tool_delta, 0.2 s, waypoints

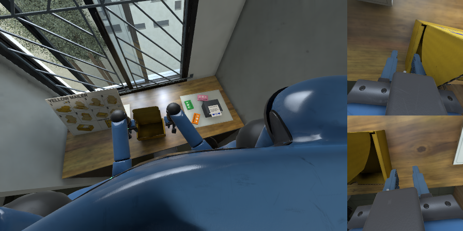R -14 773 307, -6 100 0, 96 6 28, 32. L -276 783 272, 4 100 1, 98 -4 18, 32. Base. Camera 864, 0 90 44, 100 0 0

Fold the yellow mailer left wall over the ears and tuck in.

R509544491501502484539 L487471484502511500500 B500500500
